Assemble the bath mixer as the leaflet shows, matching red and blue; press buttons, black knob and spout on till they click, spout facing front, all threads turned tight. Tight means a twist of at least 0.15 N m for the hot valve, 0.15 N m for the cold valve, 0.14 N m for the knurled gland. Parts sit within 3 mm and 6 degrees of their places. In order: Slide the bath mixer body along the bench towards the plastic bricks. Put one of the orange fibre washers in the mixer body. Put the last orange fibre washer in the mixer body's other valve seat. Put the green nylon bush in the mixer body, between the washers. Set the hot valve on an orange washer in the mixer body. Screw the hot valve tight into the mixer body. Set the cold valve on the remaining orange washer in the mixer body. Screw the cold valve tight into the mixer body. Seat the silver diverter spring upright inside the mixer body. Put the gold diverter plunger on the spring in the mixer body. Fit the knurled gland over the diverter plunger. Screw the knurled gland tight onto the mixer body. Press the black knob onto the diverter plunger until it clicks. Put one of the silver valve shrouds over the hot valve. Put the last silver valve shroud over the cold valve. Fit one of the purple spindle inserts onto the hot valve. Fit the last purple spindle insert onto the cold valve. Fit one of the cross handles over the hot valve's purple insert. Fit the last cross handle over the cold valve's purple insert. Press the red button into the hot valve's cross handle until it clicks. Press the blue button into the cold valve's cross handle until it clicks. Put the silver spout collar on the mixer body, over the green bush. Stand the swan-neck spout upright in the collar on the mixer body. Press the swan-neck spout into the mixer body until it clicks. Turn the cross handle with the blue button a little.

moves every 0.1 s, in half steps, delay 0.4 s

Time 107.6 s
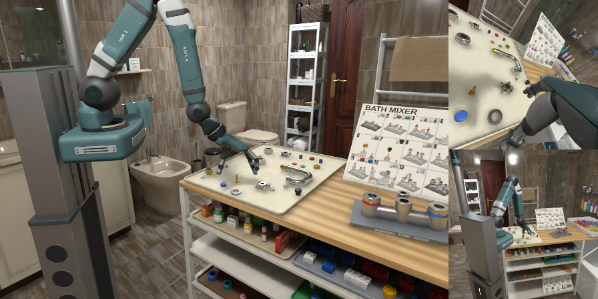C518 R508593482500600500600500505096t515488623i521606624m504606625e459455476

Rm502500500
Ri502500500m502500500
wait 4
R521500490504508498500t500510501i500486501m500489500
R544498478508516497500t500511501i500485501m500488500
R570496467513526493500t500514501i500487500m500488500
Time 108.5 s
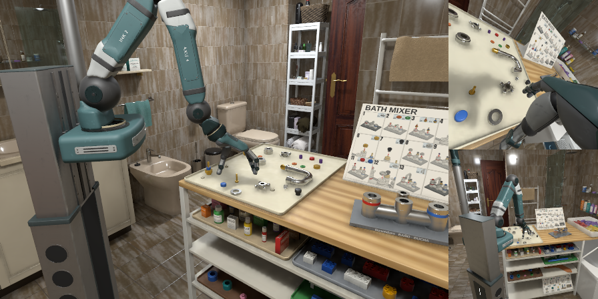C518 R508594482500600500600500505096t515488623i524605624m506606625e459455476

R584494460515530491500t500512500i500489500m500488500
R593494455517532490500t500512500i500495500m500488500
R597494453517532490500t500505500i500495500m500494500
R597494451517532490500t500504500i500497500m500495500
